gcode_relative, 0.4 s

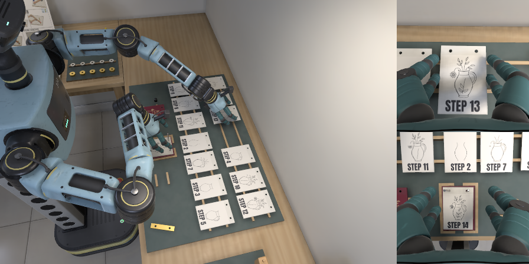R 418 -59 903, 44 0 -90, -1 -100 0, 81, tips 19 -49 132, 19 48 132, -19 49 132, -19 -48 132. L 714 49 855, 61 -1 -79, -1 -100 0, 74, tips 19 45 131, 19 -45 131, -19 -47 131, -19 48 131. Base. Camera 384 -607 1711, 17 55 -82, 97 -23 5

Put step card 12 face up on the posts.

T1 G91 G1 X66.7 Y-66.8 Z3.7 A0.0 B-1.0 C0.1 S71.8
T1 M100 (thumb) 0.0 3.4 0.2
T1 M100 (index) 0.0 -1.9 -0.8
T1 M100 (middle) 0.0 -1.0 -0.3
T1 M100 (ring) 0.0 0.8 -0.5
T2 G91 G1 X-64.4 Y-20.9 Z26.2 A0.1 B0.8 C0.0 S73.9
T2 M100 (middle) 0.0 2.2 0.1
T2 M100 (ring) 0.0 -2.8 -0.5
